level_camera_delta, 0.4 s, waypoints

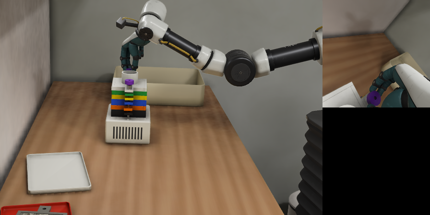R -82 416 1734, -1 100 -1, -51 0 86, 20, tips 15 30 123, 24 64 125, 6 65 125, -10 40 61, -21 40 55. Base. Camera 623, 1 30 95, 100 -5 0

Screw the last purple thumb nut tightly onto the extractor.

R501499499501531499510t500496500i500505500m500505500r500500501l500499501 B500500500
